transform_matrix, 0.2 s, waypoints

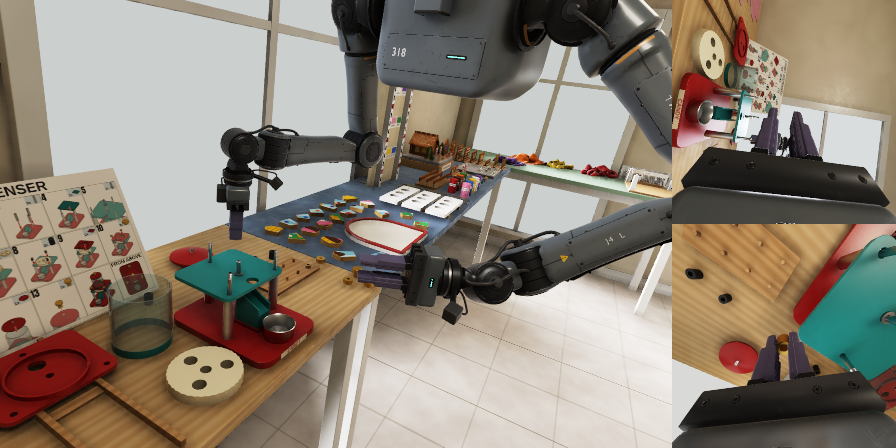R 316 -296 150, 0 -1 -100, 50 86 -1, 17. L 326 113 238, 70 -71 0, 0 0 100, 20. Base. Camera 844 502 550, -69 -63 -35, -70 70 12
right matrix: -0.864 0.504 -0.001 0.316 0.504 0.864 -0.012 -0.296 -0.005 -0.011 -1.000 0.150; gripper: 0.017
left matrix: 0.714 -0.003 0.700 0.326 0.700 0.003 -0.714 0.113 0.000 1.000 0.005 0.238; gripper: 0.020
base: 0.000 0.000 0.000

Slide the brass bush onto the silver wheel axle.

right matrix: -0.868 0.496 -0.001 0.340 0.496 0.868 -0.012 -0.252 -0.005 -0.011 -1.000 0.168; gripper: 0.008
left matrix: 0.714 -0.003 0.700 0.327 0.700 0.003 -0.714 0.113 0.000 1.000 0.005 0.238
